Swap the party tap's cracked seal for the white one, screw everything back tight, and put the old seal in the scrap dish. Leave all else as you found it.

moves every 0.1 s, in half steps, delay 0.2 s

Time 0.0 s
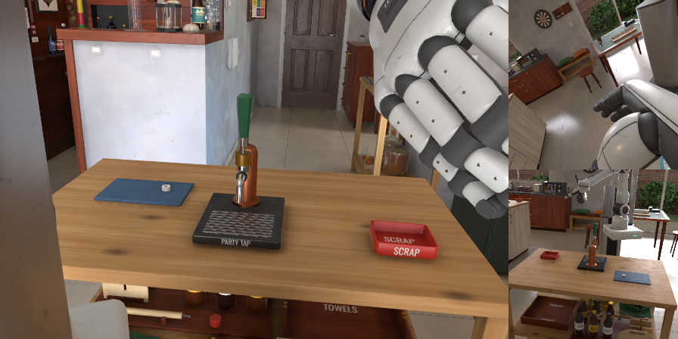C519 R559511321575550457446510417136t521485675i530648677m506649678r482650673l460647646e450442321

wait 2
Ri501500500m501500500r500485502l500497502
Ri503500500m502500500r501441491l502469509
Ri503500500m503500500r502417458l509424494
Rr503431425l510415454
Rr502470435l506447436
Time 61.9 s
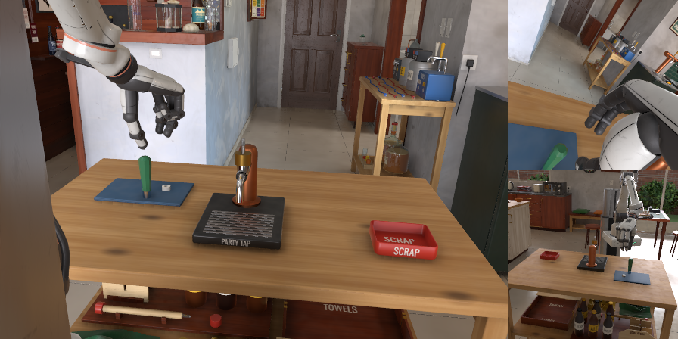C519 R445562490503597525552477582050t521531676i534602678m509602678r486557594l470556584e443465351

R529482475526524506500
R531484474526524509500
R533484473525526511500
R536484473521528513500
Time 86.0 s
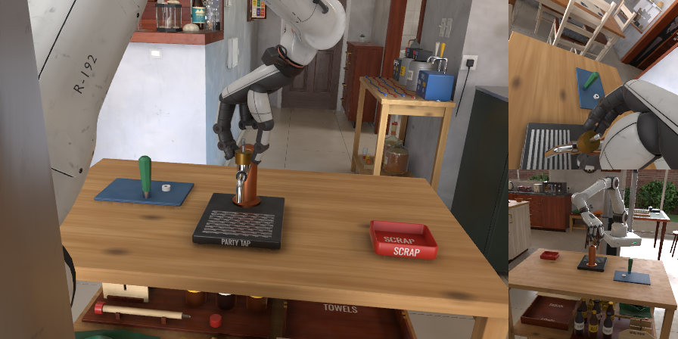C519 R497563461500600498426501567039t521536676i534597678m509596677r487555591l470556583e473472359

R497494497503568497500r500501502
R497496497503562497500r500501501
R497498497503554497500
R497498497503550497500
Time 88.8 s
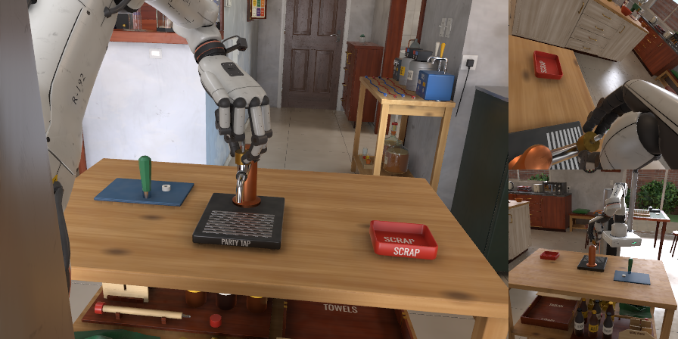C519 R497562461501600500565500424028t522541677i534590678m509591678r486557594l469555585e457485382

R500498497500446500500t501513497i499494498m500493498r500500496
R498496496500420500500t501514496i499493498m500494498r500500496l501501496
R500496497500412500500t501517495i499492498m500493497r500500496l501501496
R500496497500408500500t501521493i498490497m500491496r500501496
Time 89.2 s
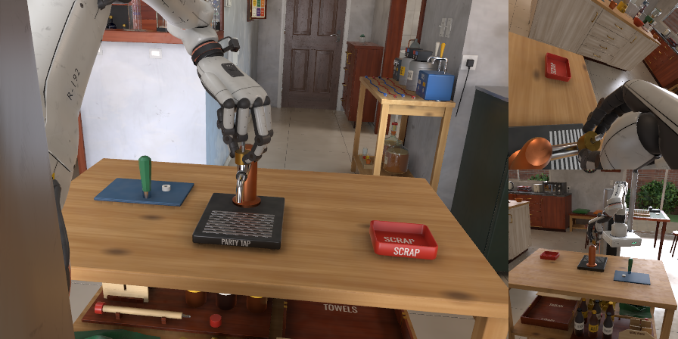C519 R497563461500600500578500438025t522543676i534590678m509590677r486557590l470556581e455480377

R500496497502404501500t501524492i498488496m500489496r500501496l500501497
R500496497503406500500t502527491i498487496m500488496r500501496l500501497
R500494497503408500500r500501496l500501497
R500494497504412501500r499501496l500501497
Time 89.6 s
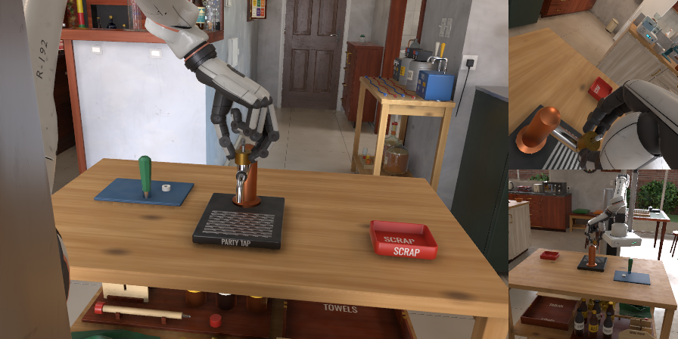C519 R497563461500600498600500502025t522544676i534589677m509590677r486558585l470557577e452468359

R500496497503420503500m499488495r499501497
R500496497503434503500
R501496498504442501500r500502499l500501499
R501496498503452500500
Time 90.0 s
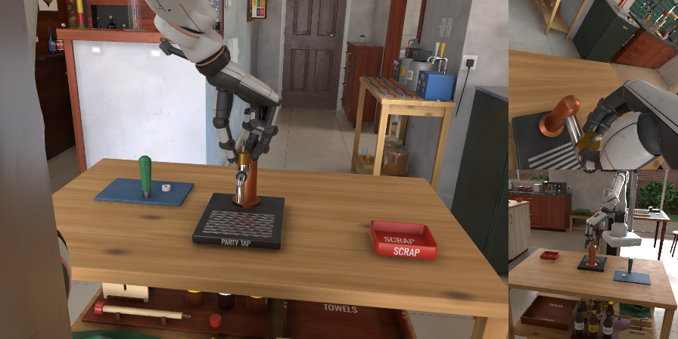C519 R497563461500600498578501563024t522544676i534589677m509590677r486559581l469559573e453462343

R501496498502458501500
R501496498502462501500
R501496498502462501500
R501496498502460501500
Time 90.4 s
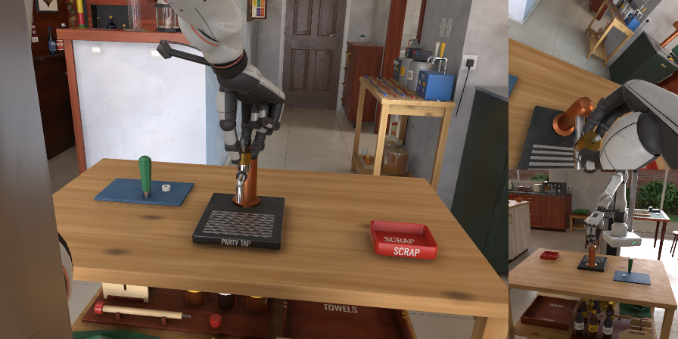C519 R497563460501600499548501588024t522544676i534589677m508590677r486560580l469560572e454461339

R503496500502462501500
R503496500500460503500
R501496498500456503500
R501496498500452503500
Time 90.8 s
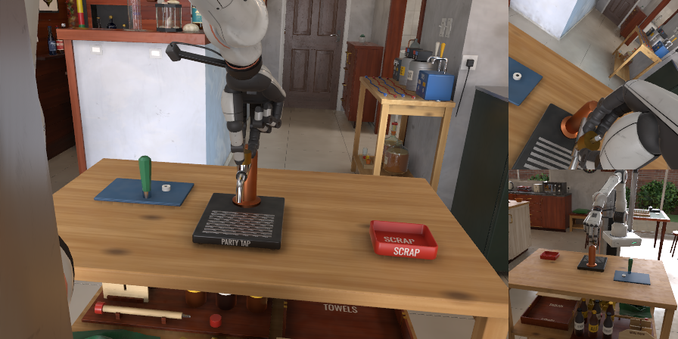C519 R497563460501600499520500598024t522544676i534589677m508589677r486560580l469560572e456461339

R503496500500448503500t500526491r499501499
R503496500500442503500
R501496498500434503500
R503496500499426502500
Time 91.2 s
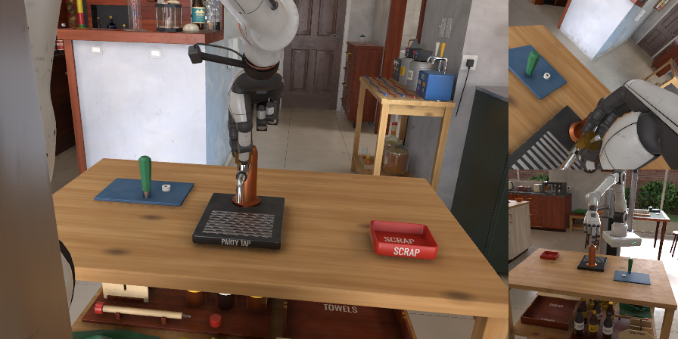C519 R497563460501600500483501599024t523544676i534589677m508589677r486560580l469560572e461463344

R503498500499416502500
R503498500497410503500
R503496500497410503500
R500498500497410503500
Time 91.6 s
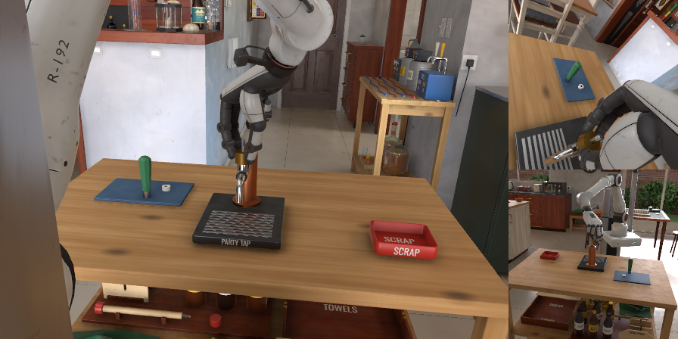C519 R497562460502600501434501575024t522544676i534589678m508589677r485561579l469560572e470469355

R500498500496416502500t500522493i498489496m500490496
R500498500494444500500t500509498i499495499m500496499
R500498500494476500500t500499500i500501500m500501500
Ri500501500
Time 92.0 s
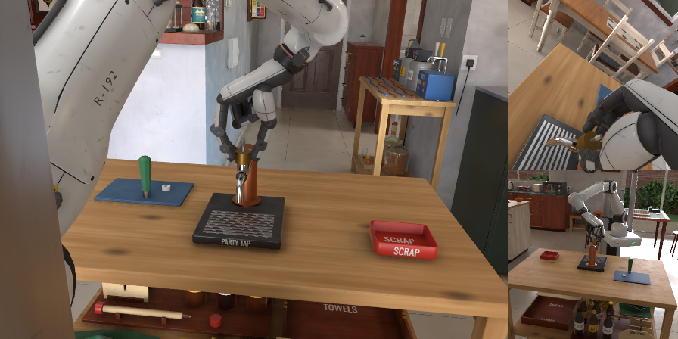C519 R497562461501600502401500517024t522544676i534589678m508590677r485561579l469560572e479483372

R500498497t499499500i500501500m500502500
Rt499498500i500501500m500502500
Rt499496500i500503500m500504500
Ri500503500
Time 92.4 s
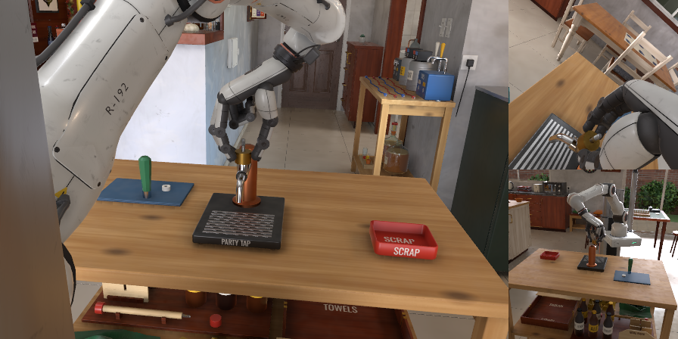C519 R497562461500600500400500506028t523542676i534592678m508592677r485561579l469560572e480487375

Ri500503500m500502500r500499502l500499502
R498498496500516500500t500499500l501497506
R498498496501550498500t499499500m501501500r501497509l500498505
R498496496501576498500r500498506l501498507
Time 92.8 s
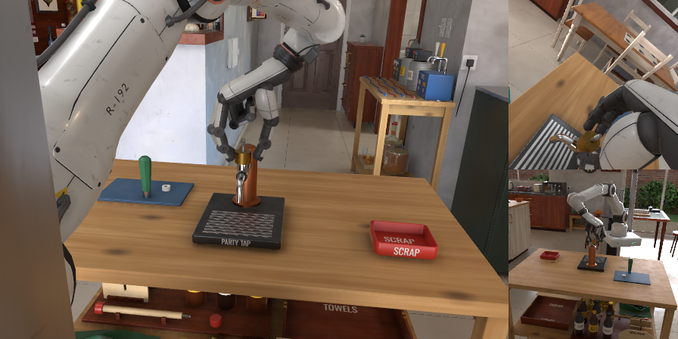C519 R497562461500600499400500507036t522538676i534595678m508595677r485560580l468560573e480487375

R498494496503590500500t499499500i499501500l501500504
R498494496504592498500r500500503
R498494496504592498500l501500502
R498496496504588498500r500500503l500500502
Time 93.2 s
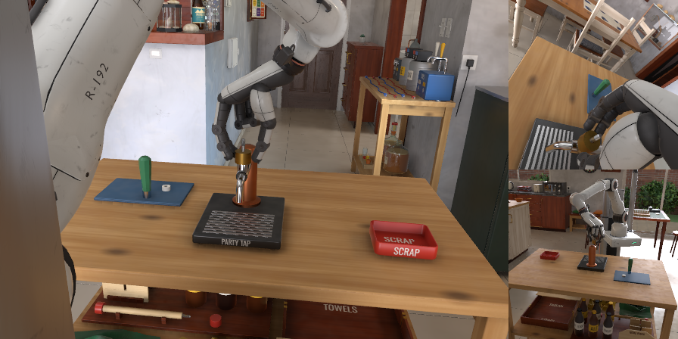C519 R497563461500600498415501553037t521537676i534596678m509596677r486558587l469557580e475476364

R498496496504580498500r500500503
R498494496503568497500r500500503l500499502
R497496497503560497500r500500503l501499501
R497498497503554497500l501499501
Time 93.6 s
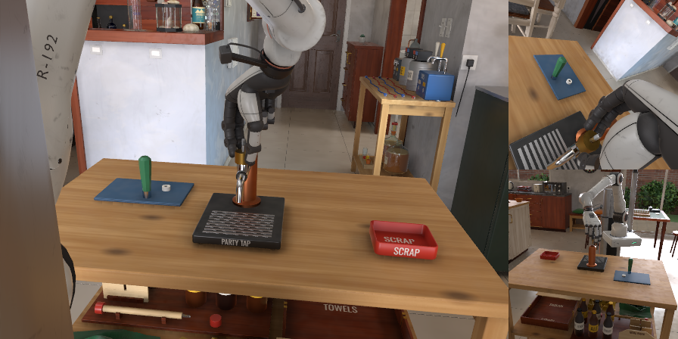C519 R497563460499600498465501594038t521537676i533597678m509596677r486558591l469557583e465465348

R497498497501550496500l501499501
R497496500501546496500
R497496500503542497500
R497496500501540498500
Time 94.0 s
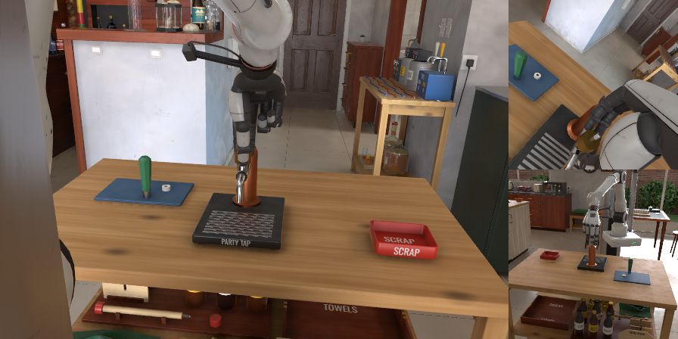C519 R497563460499600499506501600038t521537676i533597678m509596677r486557594l470556584e458462341

R497498497500538497500
R498498499500538497500
R497498500500538497500
R497498500500540497500
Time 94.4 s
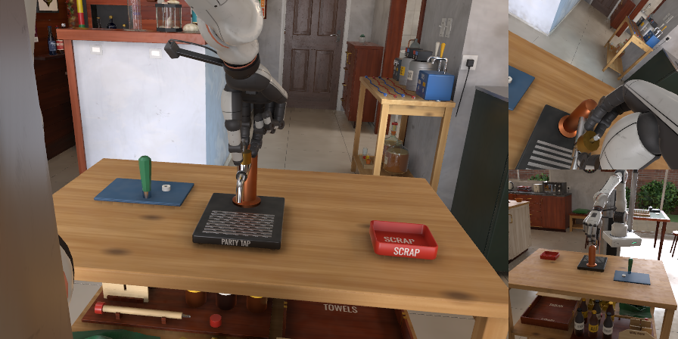C519 R497562460500600500537501593038t521537676i533597678m509596677r486557594l470555585e455461338

R498498499498546499500
R498498499498552499500
R499498502500562497500
R499498502500576497500
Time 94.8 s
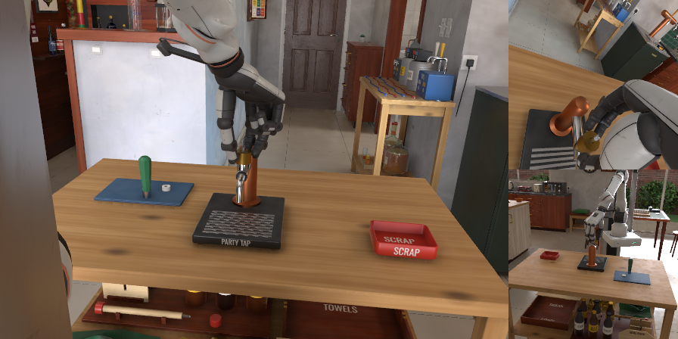C519 R497562460499600500564501577038t521537676i533597678m509596677r486557594l470555585e453461339

R500500500498586499500
R500500500498590499500
R499500502497592497500
R499500502497594497500
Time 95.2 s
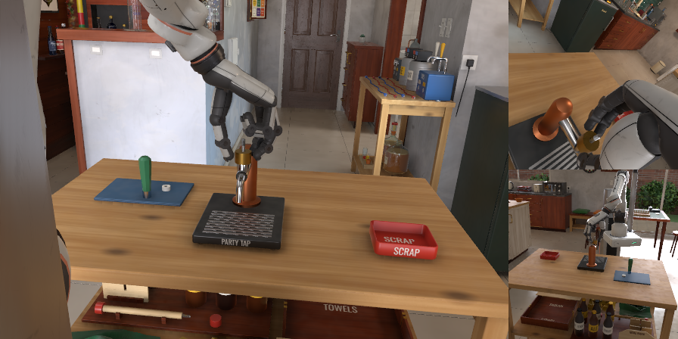C519 R497562460499600501595500531038t521537676i533597678m509596677r486557594l470555585e452464349

R500502500498594499500t500501500i500498500m500499500
R500502500497592500500t500503500i500495500m500496500
R500502497497588500500
R498502499499566502500t500503501i500495500m500496501
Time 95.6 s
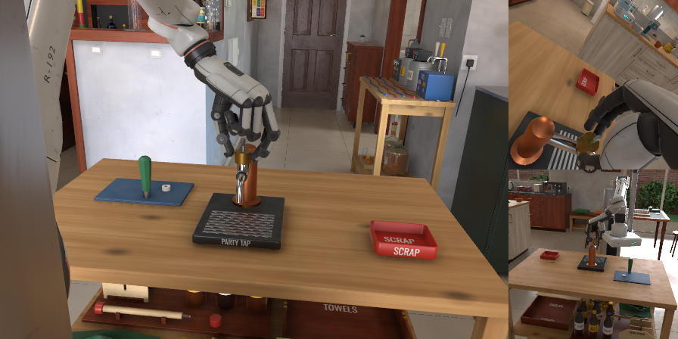C519 R497562461501600501593500463038t521537676i533596678m509596677r486557594l470555585e453473368

R498502499499534502500t500503501i500495500m500496501
Rt500503500i501500500m500499500
Rt500501499i500499499m500498499
Rt501511497i499494498m499494497r500500498l500500498
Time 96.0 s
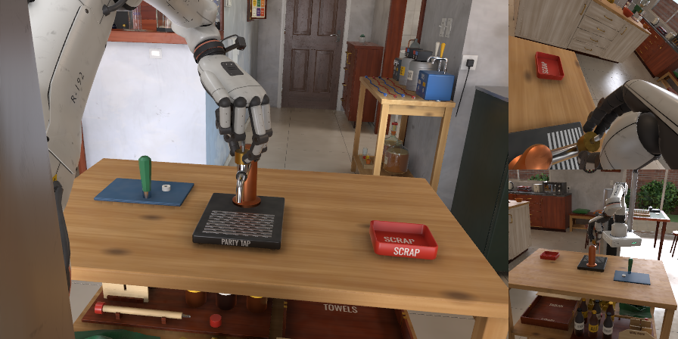C519 R497562461501600501565500424030t521540677i534591678m509592679r486557594l470555585e456484381

R500498497499480502500t502522494i498488497m499488496r500500496l501500496
R500498497499446502500t502530490i498484495m499485494r500500496
R498496496500420500500i498486496r500500496l501501496
R498496496503410500500r500500496l501501496
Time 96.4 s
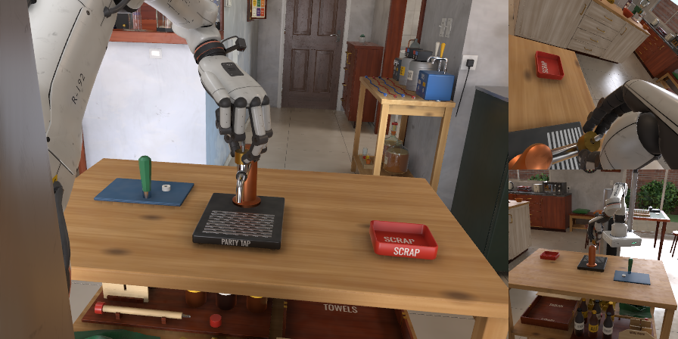C519 R497562461500600500569499428026t522542676i534589678m508590678r486557592l470555583e456484381

R500496497502408501500t501528491r500500496
R500496497500406500500r500501496l500501497
R500496497503406500500r500501496l500501497
R498496496504408501500
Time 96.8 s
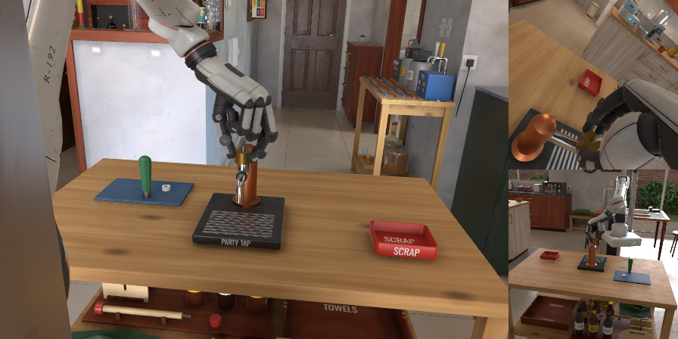C519 R497562461500600499599500484024t523543676i534588678m508590677r486557587l470556578e452471364

R500496497503410500500r499501496l500501497
R500496497503418500500
R501496496503432503500
R501496496503444503500i497486496r500502499l500501499
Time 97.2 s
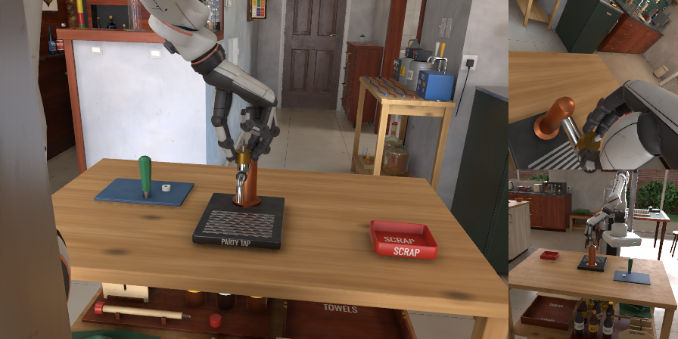C519 R497562461500600498586500551024t522543676i534588678m508590677r486558582l470558574e452463346

R501496498503452500500
R501496498503458500500
R501496498502460501500t500528491r499502499
R503496497502462501500
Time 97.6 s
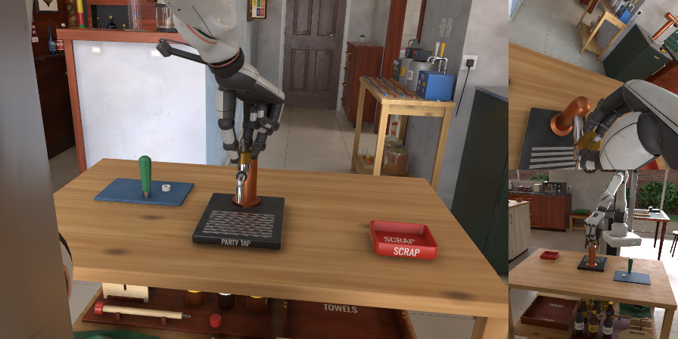C519 R496562461501600499555501584024t522543676i534589678m508590677r486560580l469559573e454461339

R503496497502462501500
R503496497502460501500
R503496500500458503500
R503496500500456503500
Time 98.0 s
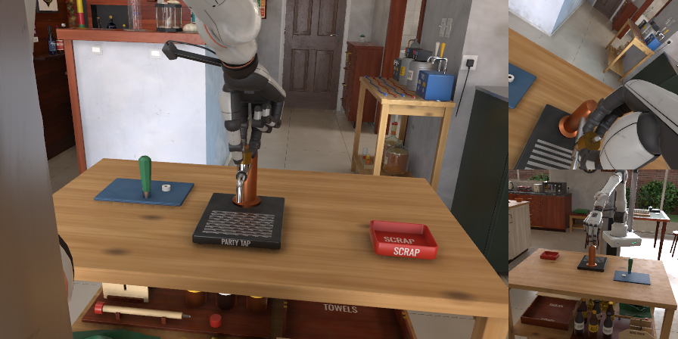C519 R496562460501600499528500596024t522544676i534589678m508590677r485561580l469559572e455461339

R504498498502454501500
R503496500502448501500
R503496500499442502500
R503498500499432502500
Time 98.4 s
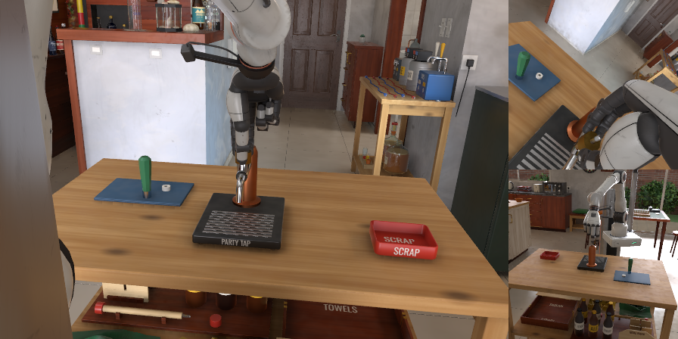C519 R497562460501600500494500600024t522543676i534589678m508590677r485561580l469559572e459463342

R503498500500424503500
R503498500500418503500
R503498500499412502500
R503498500499408502500t499528490i498486495m500487495
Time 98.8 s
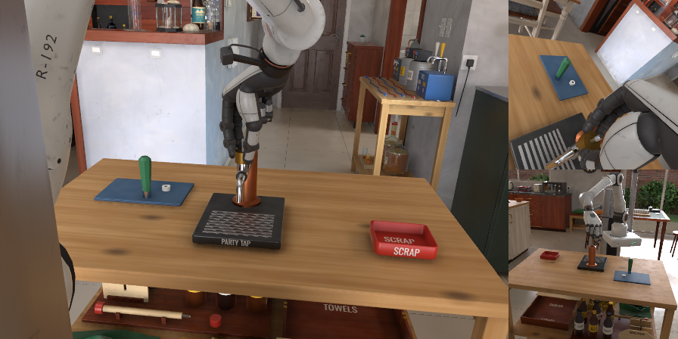C519 R497562460501600500446500584024t522543676i534589678m508589677r485561580l469559572e467467352

R503498500496408502500
R502498501496416502500
R500494500496444502500
R500490500497478500500
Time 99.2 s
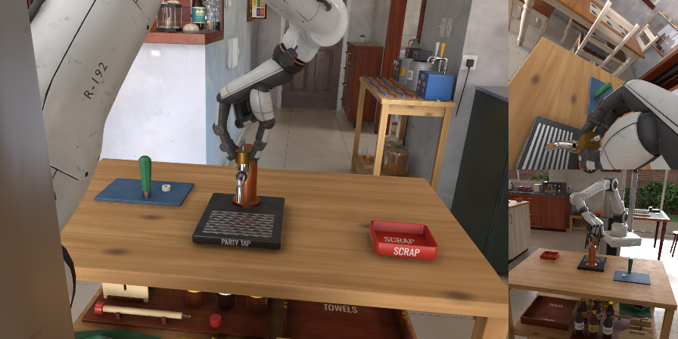C519 R497562460501600501405501532024t521544676i534588678m508590678r485561580l469559572e477479368

R498488499497496500500
hold
R500496497t500526492m500487495
Rt499518495i498490497m501490497r500500499
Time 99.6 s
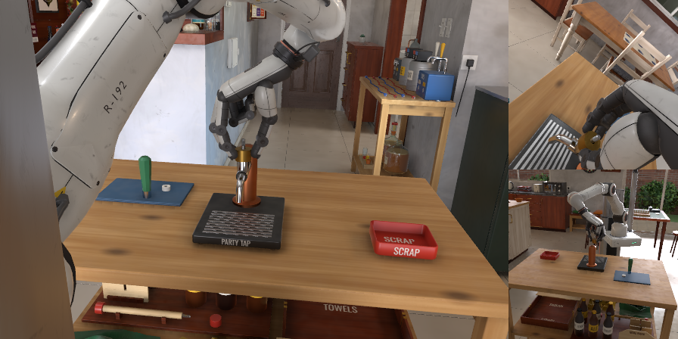C519 R497561461500600501400500507024t521544676i534588678m508590678r485561580l469559572e480486375

hold
R498484499m500490496
R498466499t500519494
R498456499t501522493i497489496m499488495
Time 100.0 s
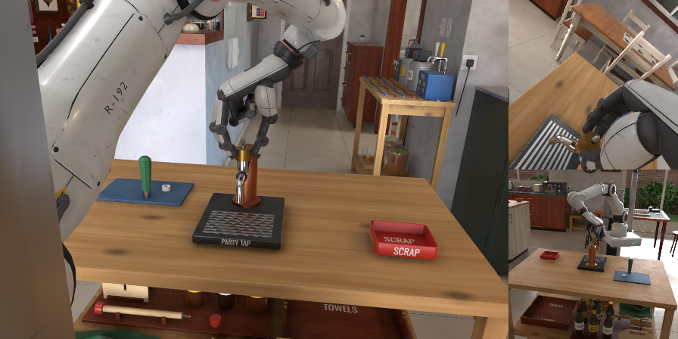C519 R497561461500600500400500507025t520543676i534588678m509591678r485561579l469559572e480486375

R498452499t501525492i497488496m500487495
R498452499t502528490i497486495m500486494
R498454499t501523493i498489497m500488496
R485472511510504498500t501521494i498490497m500489496
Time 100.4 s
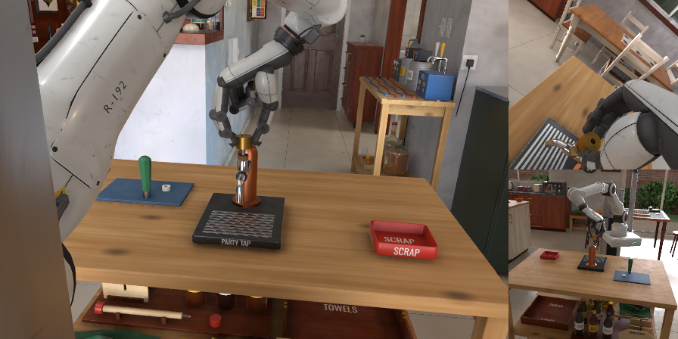C519 R497553461500600500400500507025t520543676i534588678m509590678r485561579l469559572e479485374

R467494530521508497500t502524492i498488496m499488495
R458514537529510496500t502526491i497487495m499486494
R459526539535510496500t502528491i497486495m499485494
R460532537538510496500t503528491
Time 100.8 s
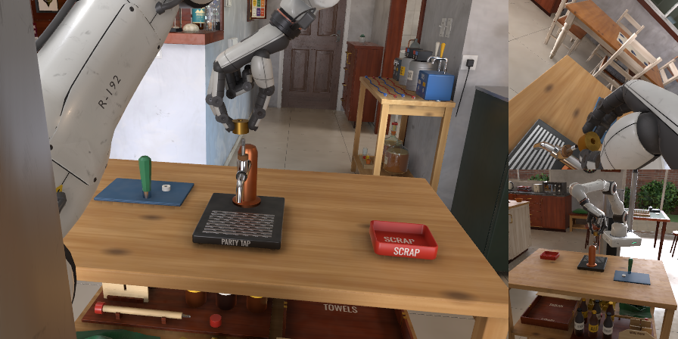C519 R494547465502600507401501510025t520543676i534588678m509591678r485561579l469559572e477482372

R459536536539512497500
R456542539538514498500
R455546543537514500500
R450554552531516503500
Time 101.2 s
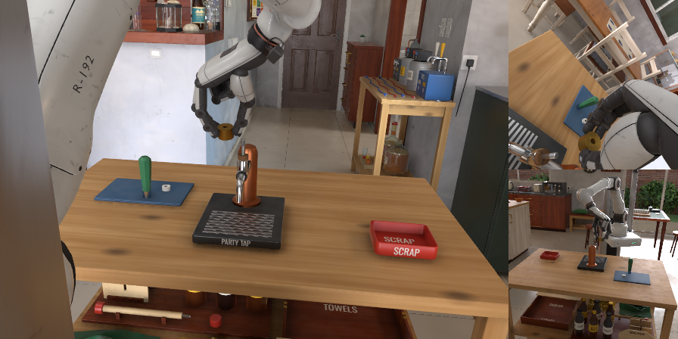C519 R486554475506595532402500519024t520543676i533588677m508590678r485561579l469559572e470474363

R446560559523518507500
R447562562506518508500
R446562567492518512500
R450558565481518513500
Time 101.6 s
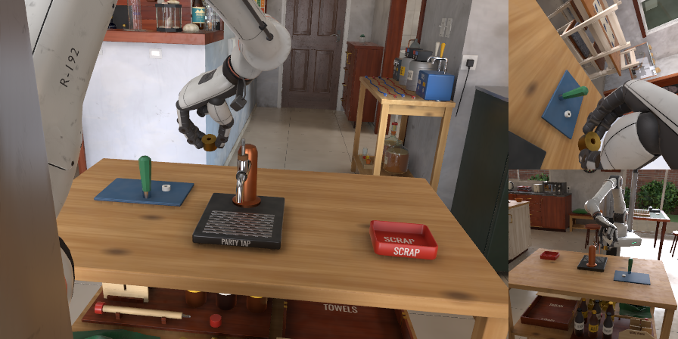C519 R475566488509587549405493530024t521543676i533588677m508590678r485561579l469559572e466472363

R458552556474516512500
R463544550470514511500
R467542548468512510500
R469542545471512509500
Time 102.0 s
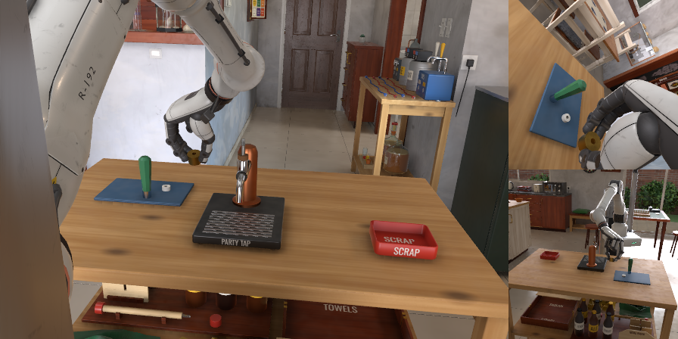C519 R465579501507593535410490543024t521543676i533588677m508590678r485561579l469559572e465482377

R472544542472512508500
R476546535475510505500
R482546527480508504500
R488536514489504504500
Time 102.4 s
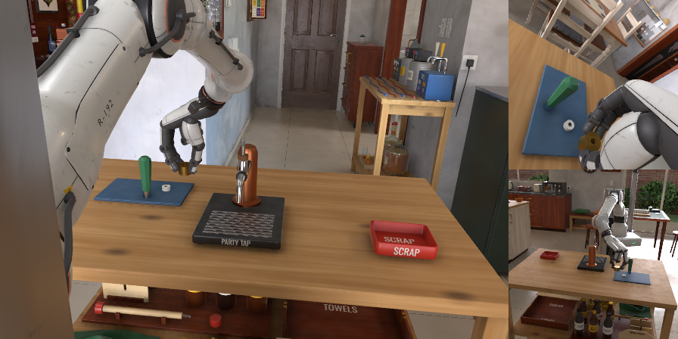C519 R458589510502599510415496553024t521543676i533588677m508590678r485561579l469559572e465501393

R496524505
R500512500
R500508497
R500506497
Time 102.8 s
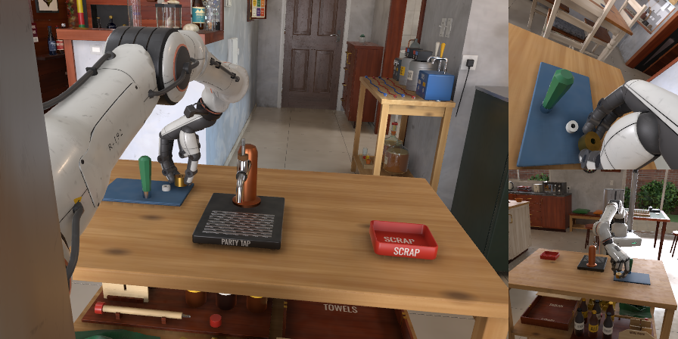C519 R455597513500600499417501556024t521543676i533588677m508590678r485561579l469559572e465515400

hold
hold
R498498499
hold
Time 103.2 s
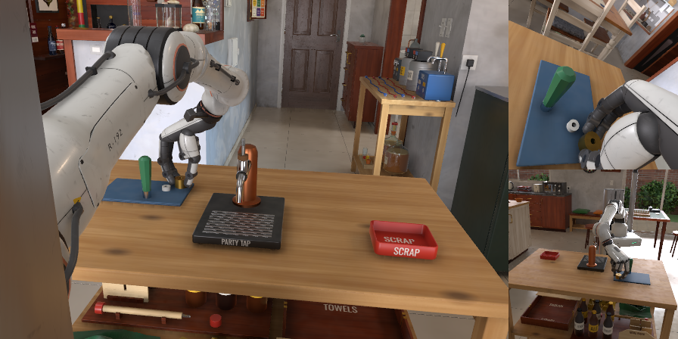C519 R455598513500600500417500556024t521543676i533588677m508590678r485561579l469559572e465514400

hold
R500498497
hold
hold
